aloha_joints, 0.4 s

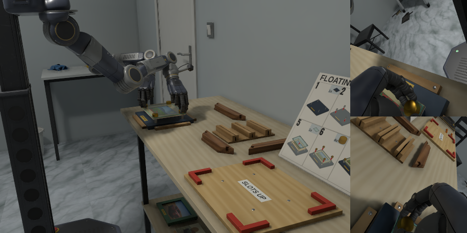R joints -12 52 -36 48 -4 -114 120, 551 -94 61, 0 0 -100, 2 -100 0, 17, tips 18 32 124, 25 62 126, 5 65 125, -10 43 56, -22 42 51. L joints 34 51 -73 75 85 -92 -88, 429 89 61, 0 0 -100, 55 84 0, 18, tips 15 -31 124, 24 -63 125, 5 -64 125, -10 -43 56, -22 -42 51. Torso joints 635. Base. Camera 47 -1469 463, 31 91 -28, 94 -34 -5
[0.591, 0.888, -1.277, 1.301, 1.484, -1.603, -1.536, 0.18, 0.015, -0.031, 0.124, 0.024, -0.063, 0.125, 0.005, -0.064, 0.125, -0.010, -0.043, 0.056, -0.022, -0.042, 0.051, -0.215, 0.901, -0.633, 0.835, -0.070, -1.989, 2.091, 0.17, 0.018, 0.032, 0.124, 0.025, 0.062, 0.126, 0.005, 0.065, 0.125, -0.010, 0.043, 0.056, -0.022, 0.042, 0.051, 0.635, 0.000, 0.000, 0.000]

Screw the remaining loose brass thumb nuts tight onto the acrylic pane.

[0.712, 0.820, -1.300, 1.431, 1.407, -1.488, -1.294, 0.22, 0.015, -0.028, 0.124, 0.024, -0.066, 0.125, 0.005, -0.066, 0.125, -0.010, -0.042, 0.056, -0.021, -0.041, 0.052, -0.111, 0.824, -0.762, 1.036, -0.083, -1.933, 1.880, 0.21, 0.017, 0.029, 0.124, 0.024, 0.065, 0.126, 0.005, 0.067, 0.126, -0.010, 0.042, 0.056, -0.021, 0.041, 0.051, 0.635, 0.000, 0.000, 0.000]
